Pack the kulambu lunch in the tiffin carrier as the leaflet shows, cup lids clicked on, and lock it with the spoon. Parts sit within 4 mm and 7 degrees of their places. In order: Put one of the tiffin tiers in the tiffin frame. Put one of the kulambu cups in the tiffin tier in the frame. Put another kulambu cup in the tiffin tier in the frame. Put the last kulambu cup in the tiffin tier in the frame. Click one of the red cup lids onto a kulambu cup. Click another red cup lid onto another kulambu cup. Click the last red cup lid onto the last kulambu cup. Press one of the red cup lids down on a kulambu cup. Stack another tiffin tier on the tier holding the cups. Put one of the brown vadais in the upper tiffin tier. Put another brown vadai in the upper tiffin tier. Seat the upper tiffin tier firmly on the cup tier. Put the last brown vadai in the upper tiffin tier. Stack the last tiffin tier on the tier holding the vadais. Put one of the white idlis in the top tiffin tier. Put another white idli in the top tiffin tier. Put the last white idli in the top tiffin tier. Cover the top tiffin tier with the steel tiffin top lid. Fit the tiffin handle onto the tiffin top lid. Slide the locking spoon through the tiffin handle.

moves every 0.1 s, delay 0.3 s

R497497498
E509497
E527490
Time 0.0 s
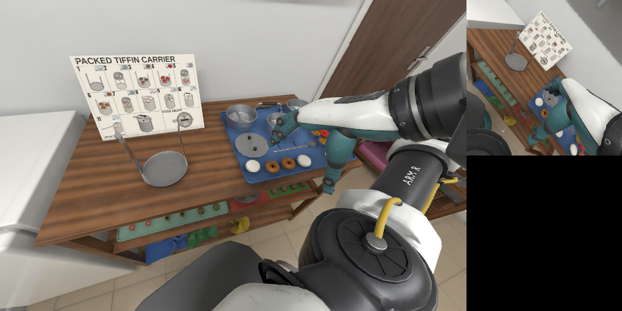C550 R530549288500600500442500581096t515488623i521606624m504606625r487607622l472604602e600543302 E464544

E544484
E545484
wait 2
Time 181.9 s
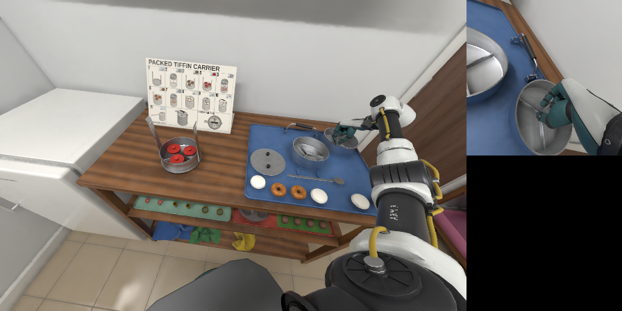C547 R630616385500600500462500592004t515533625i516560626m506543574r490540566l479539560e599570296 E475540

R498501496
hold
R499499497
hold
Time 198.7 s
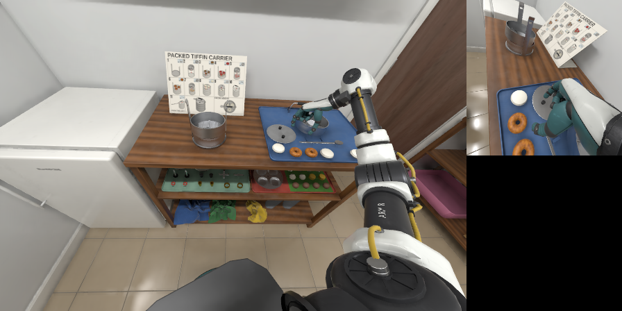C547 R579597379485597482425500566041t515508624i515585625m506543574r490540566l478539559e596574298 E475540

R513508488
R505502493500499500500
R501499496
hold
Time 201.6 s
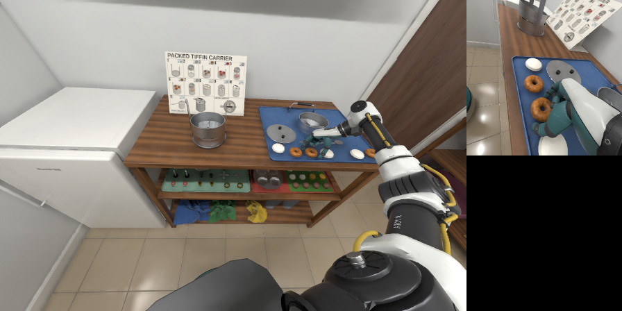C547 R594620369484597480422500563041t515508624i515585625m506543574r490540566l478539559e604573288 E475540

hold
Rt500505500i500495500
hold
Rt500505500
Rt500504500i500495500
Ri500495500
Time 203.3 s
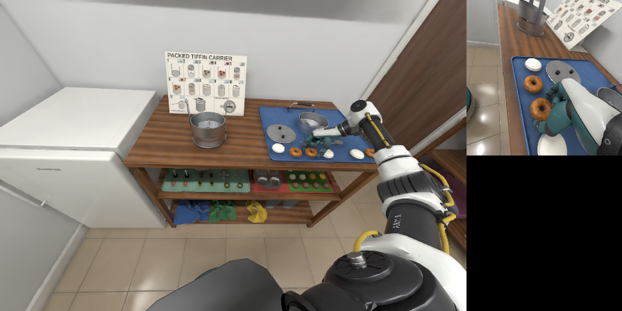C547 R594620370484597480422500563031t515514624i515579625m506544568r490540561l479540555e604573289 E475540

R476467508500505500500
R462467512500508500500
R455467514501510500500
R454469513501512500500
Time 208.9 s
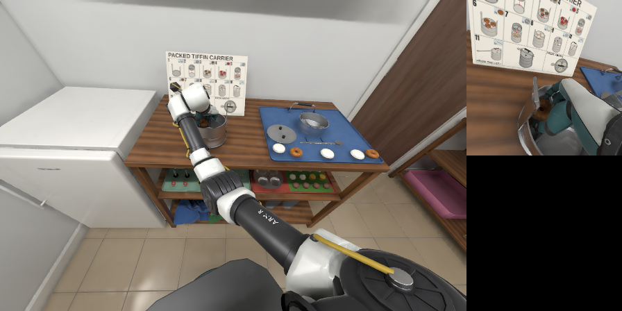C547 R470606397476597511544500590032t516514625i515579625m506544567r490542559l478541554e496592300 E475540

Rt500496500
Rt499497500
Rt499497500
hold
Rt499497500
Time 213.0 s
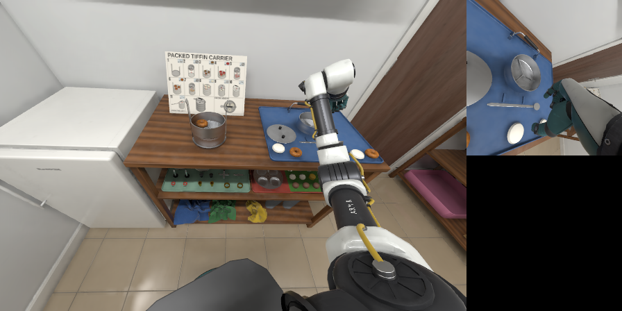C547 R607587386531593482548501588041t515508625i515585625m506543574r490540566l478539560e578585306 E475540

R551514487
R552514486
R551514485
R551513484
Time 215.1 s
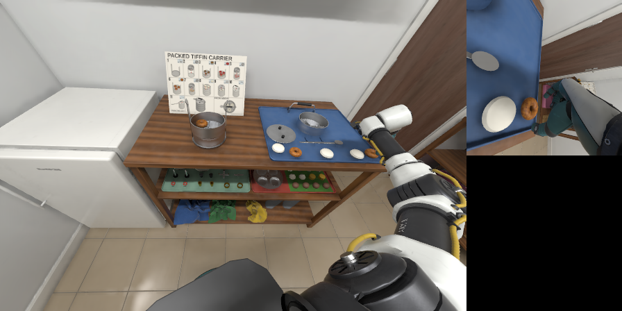C547 R667612371540589477549500587041t515508625i515585625m506543574r490540566l478539560e606572285 E475540

R499506497
hold
R499499497
hold
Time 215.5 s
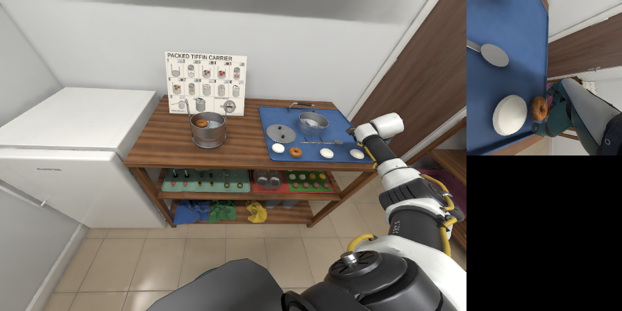C547 R667619371540589477549500587041t515508625i515585625m506543574r490540566l478539560e605576285 E475540

hold
hold
hold
hold
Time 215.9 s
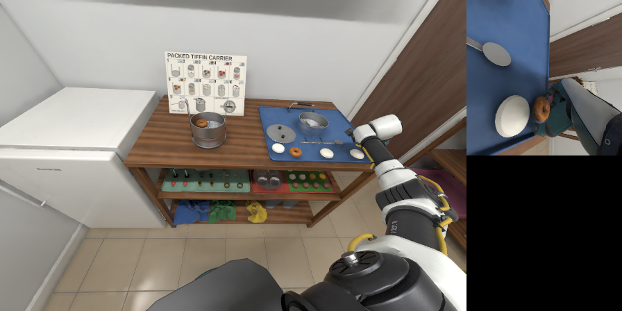C547 R667620371540589477549500587041t515508625i515585625m506543574r490540566l478539560e604577286 E475540

R498497496
hold
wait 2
Rt500504500i500495500
hold
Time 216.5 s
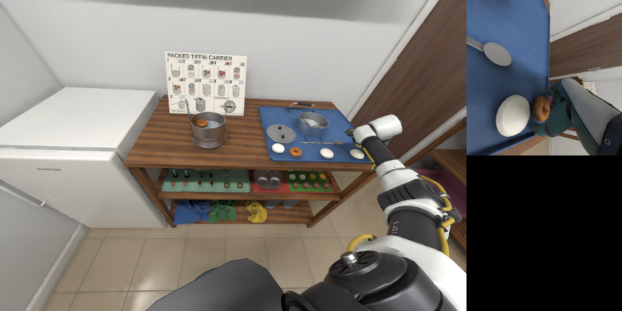C547 R666620371540589477549500587041t515508625i515585625m506543574r490540566l478539560e605576285 E475540

Ri500495500
Rt499503500i500495500
Rt499503500i500495500
Rt500501500i500499500
Rt501505500i501495500m500500498r500501498l500501498
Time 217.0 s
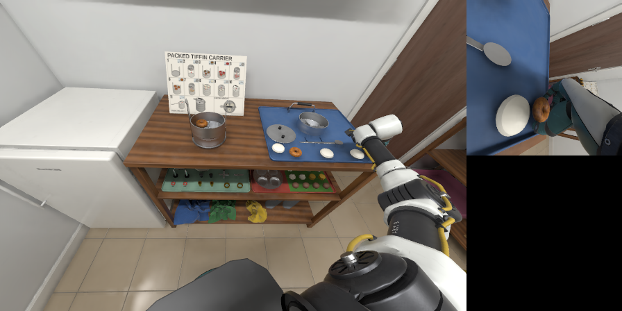C547 R666620371540589477549500587035t515511625i515580625m506543574r490540566l478539560e605576285 E475540

Rm500500497r500500497l501500497
Rt501506499i501494499m500500497l501500497
Rt500507499i500494499m500500497r500500497l501500497
Ri500494499m500500497r500500497
Rm500500497l500501498
Rm500500497r500501498l500501498
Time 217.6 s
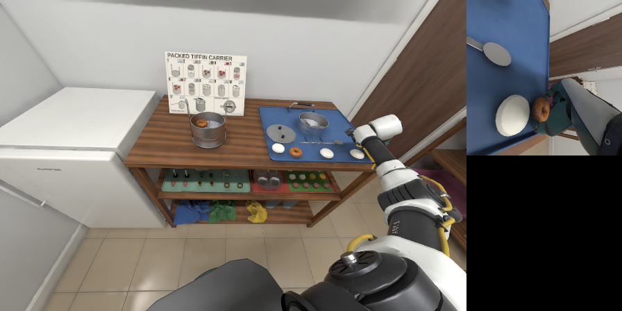C547 R666620371540589477549500587034t515512625i515578626m506543572r490540564l479539558e605576285 E475540

R499496497
R499486497
R497475498
R487465502
R475461505
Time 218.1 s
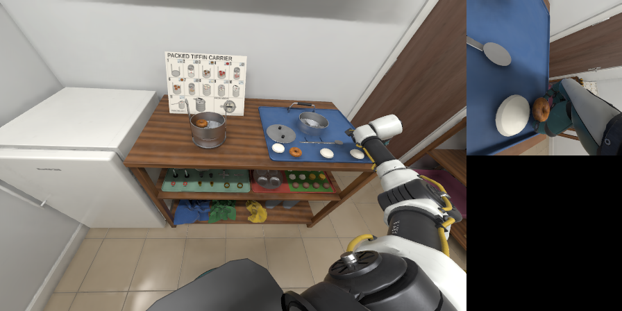C547 R666620371540589477549500587033t515513624i515578625m506543567r490541560l479540554e605576285 E475540

R465460509
R460462511
R457466512
R455467512
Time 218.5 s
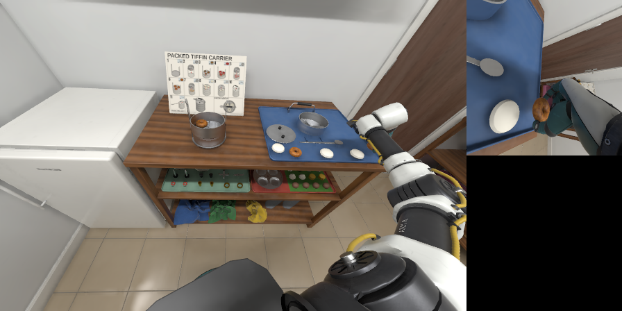C547 R662608373540589478549500587032t515513624i515578625m506543567r490541560l479540554e607571285 E475540

R454469512
R454470511500499500500
R453471510500497501500
R452471510500495501500
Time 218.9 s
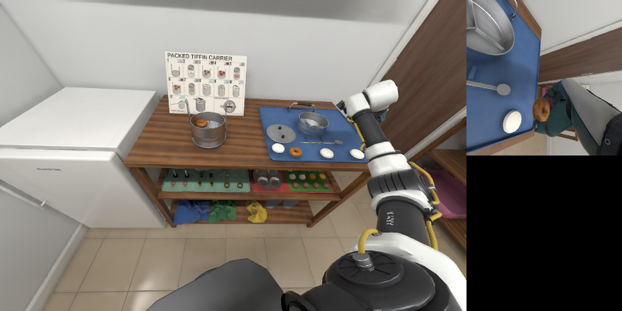C547 R644594379540589478549500587032t515513624i515578625m506543567r490541560l479540554e598576294 E475540

R453473510500493500500
R452474510500492500500
R451474509500491500500
R450475508500490500500
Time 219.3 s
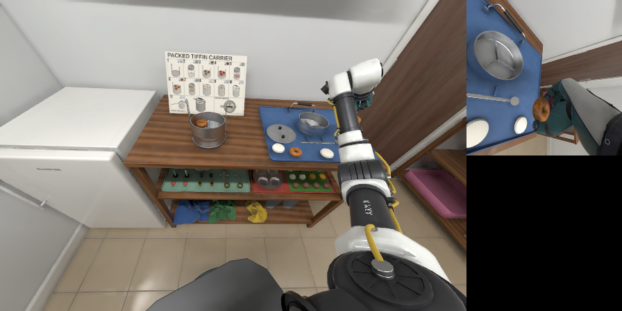C547 R625582385540590480545500589032t515513624i515578625m506543567r490541560l479540554e584579305 E475540

R450476508500488500500
R449476508500488500500
R449477507500488501500
R449478506500487501500
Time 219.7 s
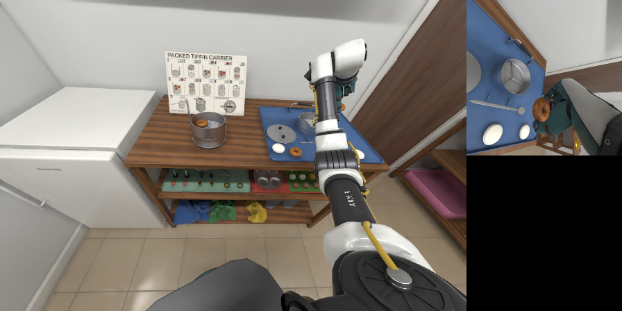C547 R605572389542589485533500594032t515513624i515578625m506543567r490541560l479540554e570578314 E475540

R448479505500486500500
R448480505500486500500
R448481505500486500500
R448482504500486500500
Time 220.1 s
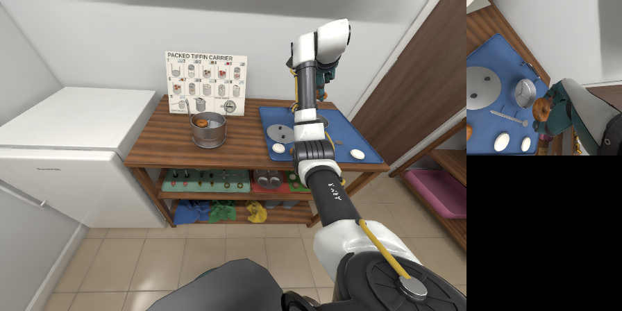C547 R584563394544590493516500599032t515513624i515578625m506543567r490541560l479540554e555575319 E475540

R447483503500486500500
R446484502500486500500
R447486502501486500500
R446488501501487500500
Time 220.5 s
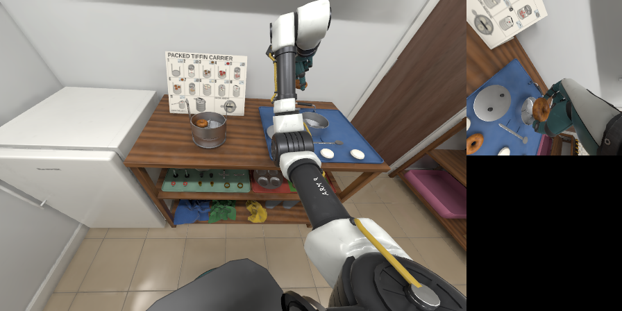C547 R562555397545590502495500600032t515513624i515578625m506543567r490541560l479540554e540571322 E475540

R446490500500487500500
R445491499500487500500
R445494499500488501500
R445498498500488501500
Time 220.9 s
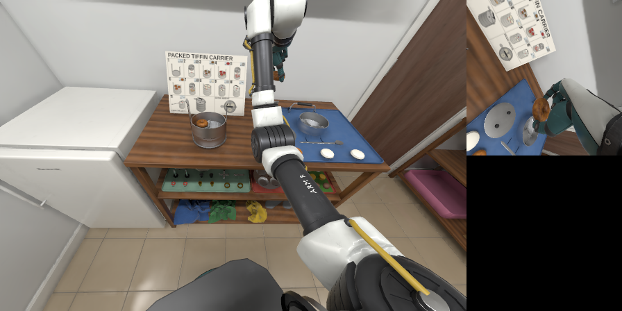C547 R540550399543589511475500597032t515513624i515578625m506543567r490541560l479540554e526567322 E475540

R445502497501489500500
R446506495501490500500
R448513494500491500500
R452520493500492500500
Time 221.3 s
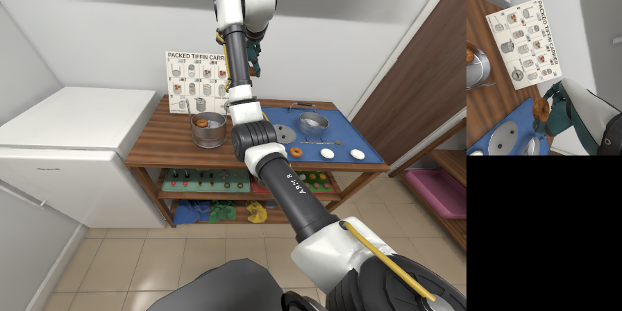C547 R516549399540590519458500591032t515513624i515578625m506543567r490541560l479540554e513563319 E475540

R457530493500495500500
R465538493501497500500
R476546494
R487549495
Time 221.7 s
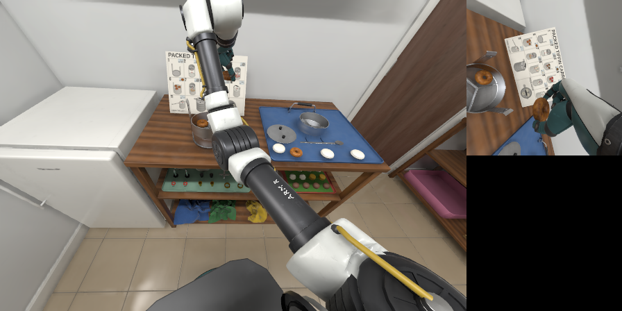C547 R495554398538589524446500584032t515513624i515578625m506543567r490541560l479540554e502566314 E475540

R496549496
R502544497
R505534498
R505524499
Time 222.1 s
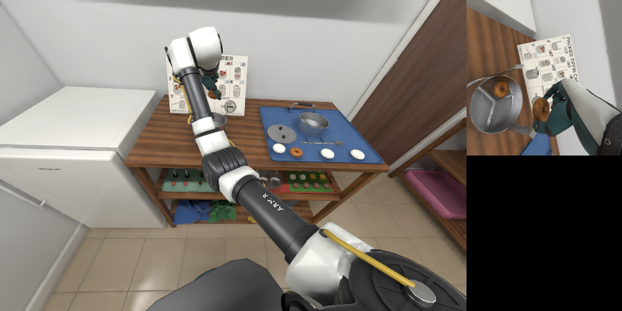C547 R484573396537589526444499583032t515513624i515578625m506543567r490541560l479540554e497579307 E475540

R503512499
hold
hold
hold
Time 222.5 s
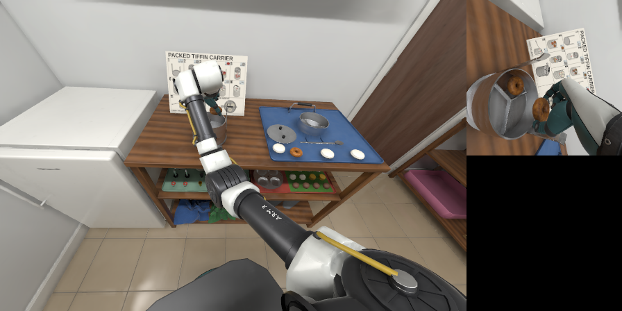C547 R485589396537589526444499583032t515513624i515578625m506543567r490541560l479540554e499590303 E475540

hold
hold
hold
R500498499
R500498500
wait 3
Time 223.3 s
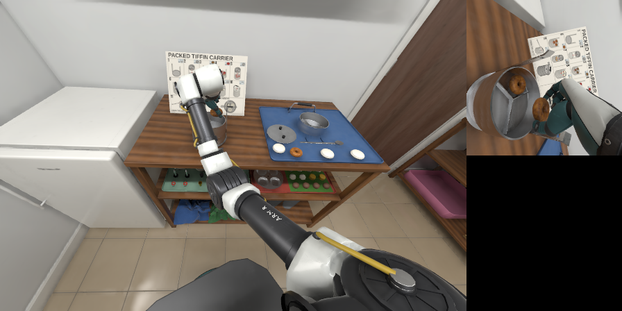C547 R486590396537589526444499583032t515513624i515578625m506543567r490541560l479540554e500591303 E475540

R499507500
R499515502
R500520501
R500520500
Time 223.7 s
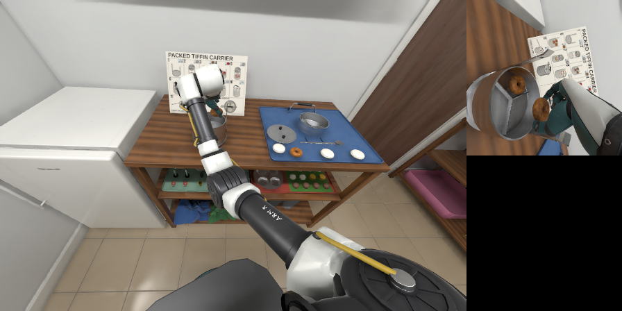C547 R486590397537589526444499583032t515513624i515578625m506543567r490541560l479540554e500590303 E475540

R499518499
R499516498
R499512498
R500510498
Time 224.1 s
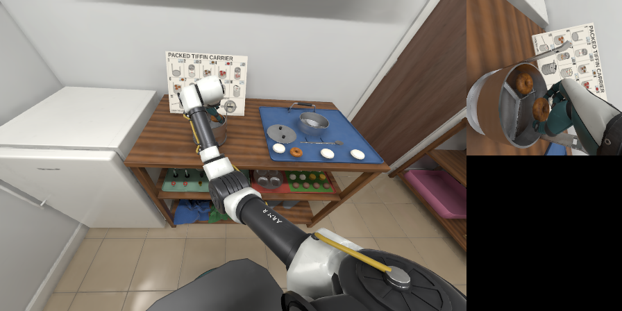C547 R486599398537589526444500583032t515513624i515578625m506543567r490541560l479540554e501594301 E475540

R500507499
R500505499
hold
hold
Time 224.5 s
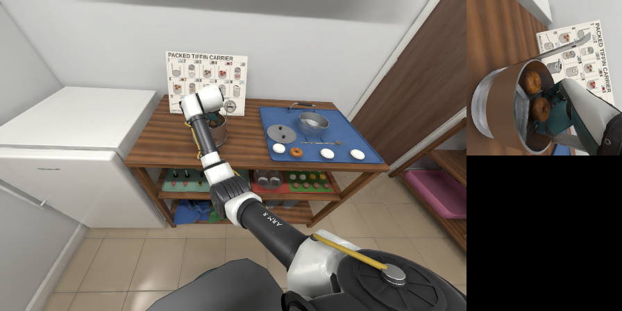C547 R486605397537589526444499583032t515513624i515578625m506543567r490541560l479540554e502597300 E475540

hold
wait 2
Rt500503500i500497500
Rt501500500i500499500
Rt500498500i500502500
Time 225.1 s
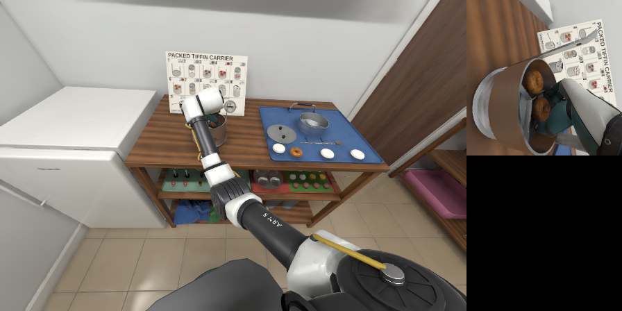C547 R486606398537589526444499583033t515513624i515578625m506543567r490541560l479540554e502598299 E475540

R500499499t500496500i500504500
hold
Rt500497500
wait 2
Rt501498500
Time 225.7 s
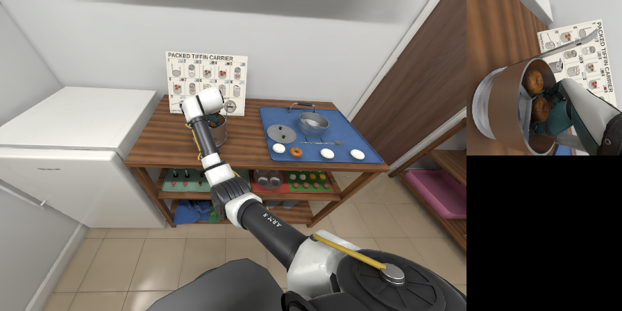C547 R486606398537589526444500583038t514509624i515582625m506543567r490541560l479540554e502598299 E475540

hold
Rt501497500
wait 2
R499487498
R499474498t502497500i500503500m500500502r500500501l500500501
R498458496t501500500m500500504r500500502l500500502
R497449494501500501500t500501500m500500505r500500503l500500503
R497443489502500504500t499502500m500500505r500501503
R498443484503500507500r500500502
